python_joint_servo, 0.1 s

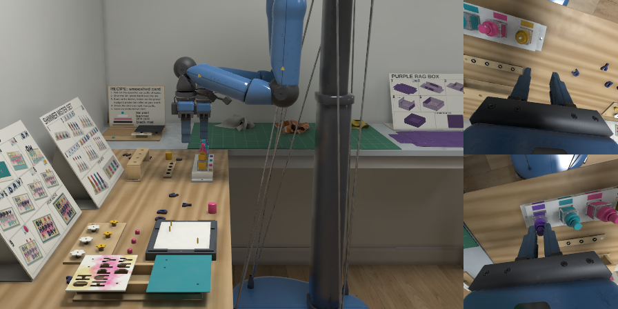R joints -22 -13 112 0 -100 22, 335 -110 111, 0 0 -100, -1 100 0, 17. L joints -14 -6 114 0 -108 17, 383 142 154, 0 0 -100, -6 100 0, 38. Torso joints 816. Base. Camera 250 1959 536, -1 -97 -23, -100 1 1
right.servo_j([-0.392, -0.222, 1.962, -0.001, -1.738, 0.385])
right.gripper.move(0.017)
left.servo_j([-0.239, -0.107, 1.988, 0.002, -1.881, 0.299])
left.gripper.move(0.038)
torso.move(0.816)
base.move(0.000, 0.000, 0.000)

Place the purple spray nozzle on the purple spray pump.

right.servo_j([-0.392, -0.223, 1.959, 0.000, -1.735, 0.385])
right.gripper.move(0.028)
